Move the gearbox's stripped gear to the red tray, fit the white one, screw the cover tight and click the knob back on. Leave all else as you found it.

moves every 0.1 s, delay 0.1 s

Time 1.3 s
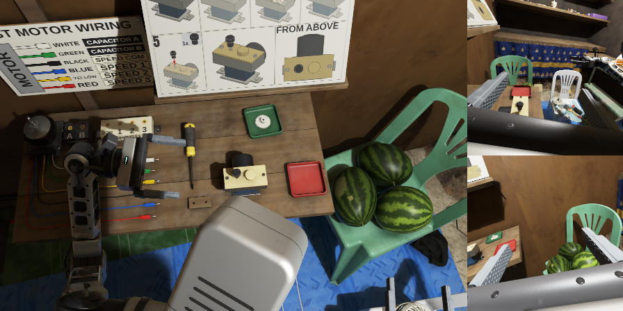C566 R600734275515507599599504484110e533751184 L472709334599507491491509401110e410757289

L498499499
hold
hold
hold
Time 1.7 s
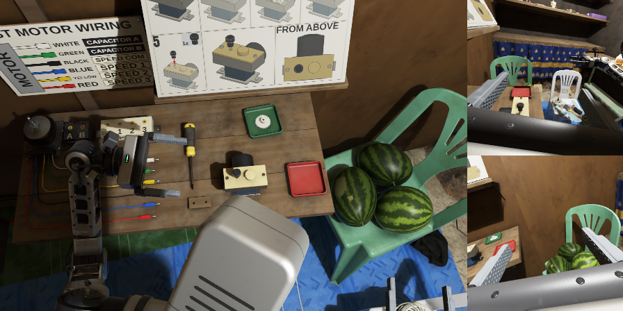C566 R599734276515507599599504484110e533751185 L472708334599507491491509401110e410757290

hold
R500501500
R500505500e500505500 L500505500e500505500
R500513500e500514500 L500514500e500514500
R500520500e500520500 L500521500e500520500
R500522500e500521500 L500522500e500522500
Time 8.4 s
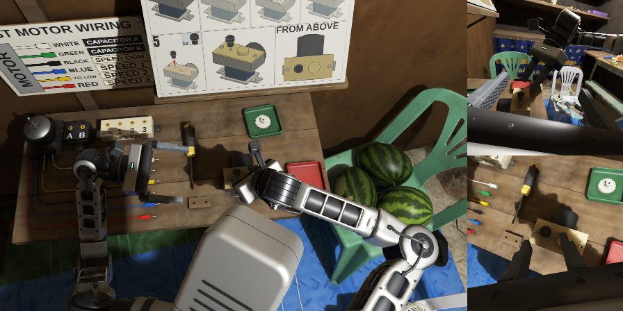C566 R504741342466582546580500560044e588711290 L472720334599507491491509401110e410769290

R495511507
R494516509
R493517510500501500500
R493516508
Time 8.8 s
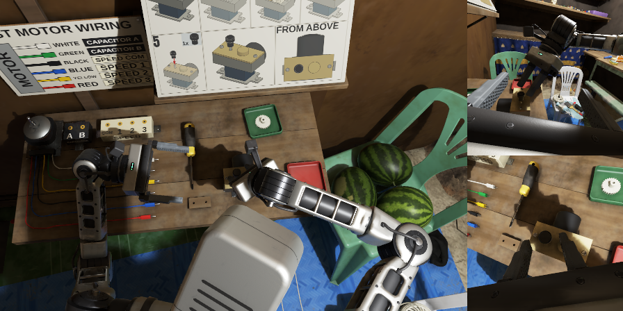C566 R502746345466582546580500560044e586713291 L472720334599507491491509401110e410769290

R495512506
R498506503
hold
R500500500
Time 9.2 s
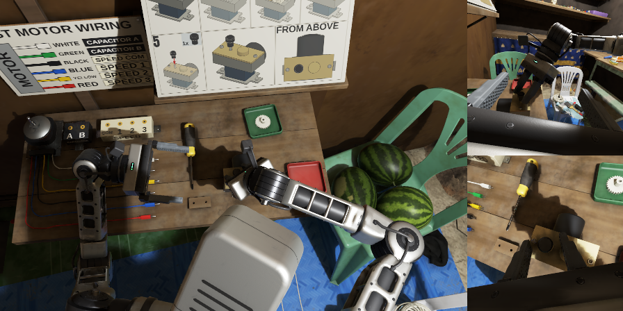C566 R500750348466582546581500559044e584716292 L472720334599507491491509401110e410769290

hold
R500500500500500500460
R500500500500500500460
R500500500500500500461
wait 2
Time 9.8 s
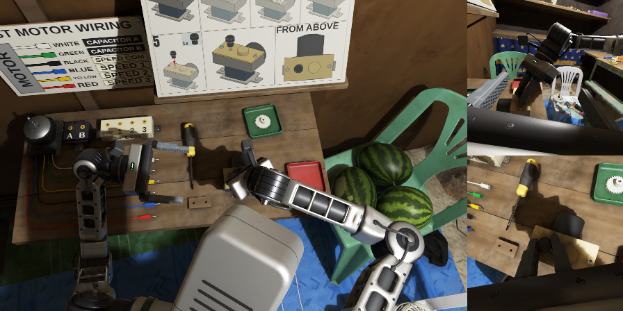C566 R500750348466582546581500559020e584716292 L472720334599507491491509401110e410769290

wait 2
R499496500
R499492500
R499483500
R501477500
R510474505499500500500
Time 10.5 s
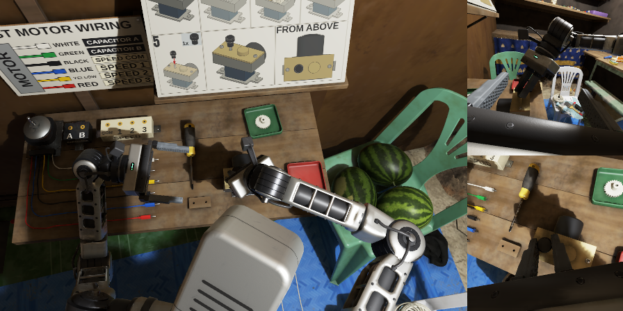C566 R500746348466582546581500559020e584714293 L472719334599507491491509401110e410769290

R521475511
R530489519499501501500
R534507524
R533521527
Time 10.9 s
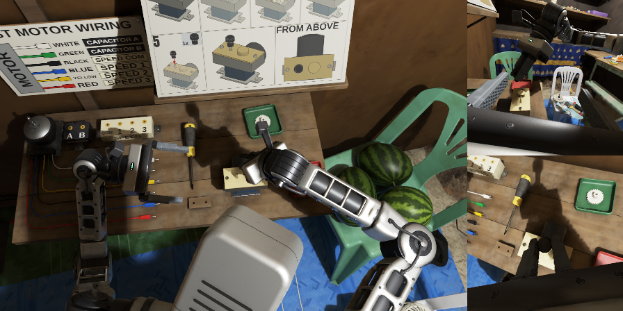C566 R510739354466582545581502559020e587710291 L472719334599507491491509401110e410769290

R530527526
R528530526501500499500
R527532525
R522537521501500499500
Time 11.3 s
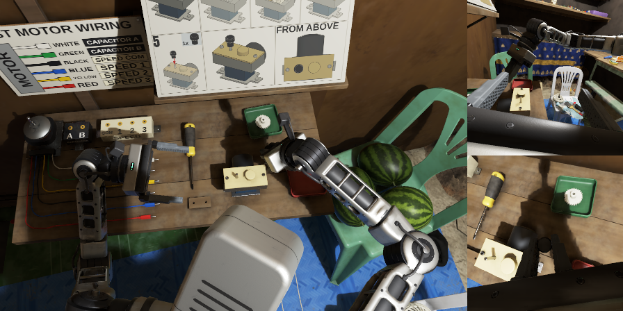C566 R523750365466582545581501559020e590715287 L472720334599507491491509401110e410769290

R516540515
R508539508e499514497
R503534502
R500522500
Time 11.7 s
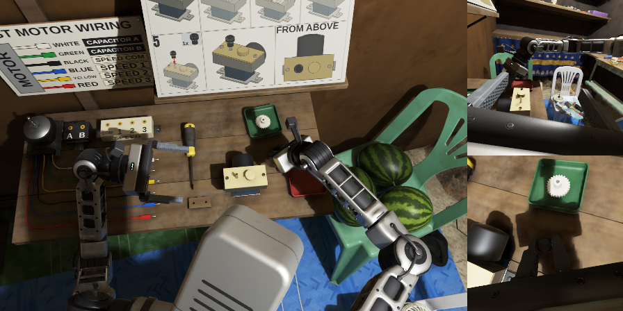C566 R529767370466582546581500559020e589722286 L472720334599507491491509401110e410769290

R500512500
hold
hold
hold
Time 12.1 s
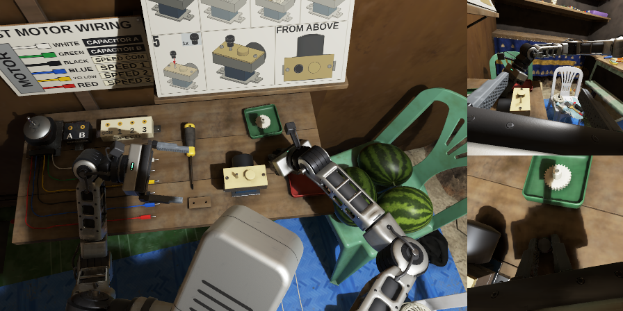C566 R529772370466582546581500559020e589725286 L472720334599507491491509401110e410769291

hold
R500500500500500500530 L500509506496495505460
L499519513493490510460
L498526517490486513468
R500499499 L498529519488484514500
